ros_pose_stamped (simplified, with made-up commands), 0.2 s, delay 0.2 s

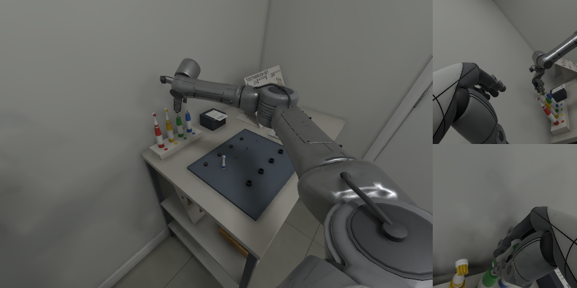R 872 -294 189, 11 21 -97, 92 -38 2, 1, tips 17 41 134, 26 62 137, 6 54 133, -11 46 60. L 561 225 369, 42 -51 -75, -44 61 -66, 104, tips 9 10 133, 25 -112 135, 6 -113 135, -11 -113 131. Base. Head -32 37. Camera 130 -46 559, 67 -42 -61, -53 -85 0
right_pose: {position: {x: 0.8715, y: -0.2936, z: 0.1894}, orientation: {x: -0.824, y: -0.553, z: -0.105, w: 0.059}}
right_gripper: {position: 0.0009}
right_thumb: {thumb_x: 0.0170, thumb_y: 0.0406, thumb_z: 0.1336}
right_index: {index_x: 0.0264, index_y: 0.0616, index_z: 0.1366}
right_middle: {middle_x: 0.0061, middle_y: 0.0537, middle_z: 0.1333}
right_ring: {ring_x: -0.0107, ring_y: 0.0464, ring_z: 0.0600}
left_pose: {position: {x: 0.5612, y: 0.2255, z: 0.3693}, orientation: {x: -0.293, y: 0.889, z: -0.328, w: 0.127}}
left_gripper: {position: 0.1037}
left_thumb: {thumb_x: 0.0088, thumb_y: 0.0100, thumb_z: 0.1331}
left_index: {index_x: 0.0249, index_y: -0.1124, index_z: 0.1349}
left_middle: {middle_x: 0.0065, middle_y: -0.1126, middle_z: 0.1353}
left_ring: {ring_x: -0.0114, ring_y: -0.1132, ring_z: 0.1313}
base: {forward: 0.0000, left: 0.0000, turn_left: 0.000}
head: {pan: -0.560, tilt: 0.647}

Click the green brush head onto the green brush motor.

right_pose: {position: {x: 0.8712, y: -0.2942, z: 0.1881}, orientation: {x: -0.815, y: -0.570, z: -0.093, w: 0.035}}
right_gripper: {position: 0.0000}
right_thumb: {thumb_x: 0.0160, thumb_y: 0.0578, thumb_z: 0.1274}
right_index: {index_x: 0.0214, index_y: 0.0426, index_z: 0.1285}
right_middle: {middle_x: 0.0072, middle_y: 0.0565, middle_z: 0.1352}
right_ring: {ring_x: -0.0107, ring_y: 0.0455, ring_z: 0.0606}
left_pose: {position: {x: 0.5612, y: 0.2255, z: 0.3692}, orientation: {x: -0.293, y: 0.889, z: -0.328, w: 0.127}}
left_thumb: {thumb_x: 0.0088, thumb_y: 0.0099, thumb_z: 0.1331}
left_index: {index_x: 0.0249, index_y: -0.1125, index_z: 0.1348}
head: {pan: -0.559, tilt: 0.647}
